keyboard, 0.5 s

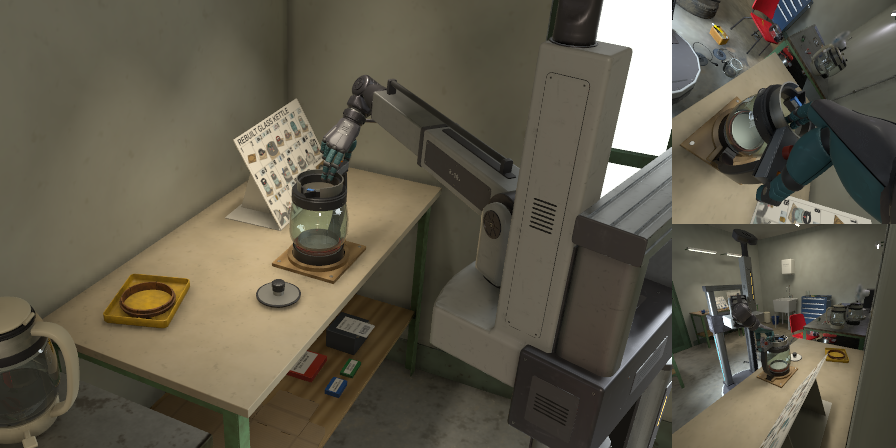R 22 803 1809, -22 97 10, -45 0 -89, 93, tips 15 -10 122, 24 103 119, 6 105 123, -9 32 78, -18 32 70. Base. Camera 1041, 1 47 88, 100 -3 0

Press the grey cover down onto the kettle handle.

> a20 r37 s36
